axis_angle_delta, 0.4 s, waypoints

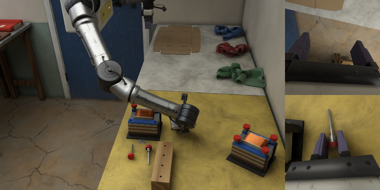R 486 -473 23, -15 63 -76, 97 24 0, 23. L 262 364 179, 0 0 -100, 0 -100 0, 94. Base. Camera 488 -1437 793, -13 83 -54, 99 13 -4

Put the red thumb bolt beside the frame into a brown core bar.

right position: -0.1 0.0 0.7; rotation: -0.69 0.20 0.70 0.7; gripper: 0.0
base: 0.0 0.0 0.0
